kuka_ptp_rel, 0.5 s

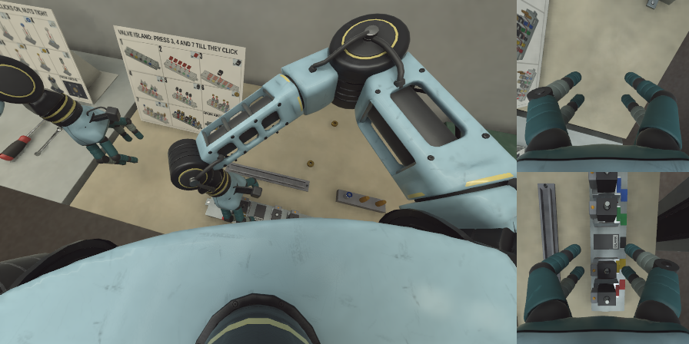R joints 95 -7 -107 108 -74 91 131, 219 13 104, -14 -40 -91, -94 34 0, 58, tips 19 -37 131, 19 37 131, -19 37 131, -19 -37 131. L joints 102 86 -102 119 101 -83 31, 388 322 165, 0 -22 -98, -100 2 0, 58, tips 19 37 131, 19 -37 131, -19 -36 131, -19 37 131. Torso joints 714. Base. Camera 111 -3 570, 39 -4 -92, -9 -100 0

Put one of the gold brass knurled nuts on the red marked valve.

R: PTP_REL {A1 2.75, A2 1.05, A3 4.05, A4 1.04, A5 3.55, A6 2.84, A7 0.36}
R: GRIP(58.3)
L: PTP_REL {A1 -0.01, A2 -0.02, A3 0.00, A4 -0.05, A5 0.01, A6 0.00, A7 -0.03}
L: GRIP(58.1)
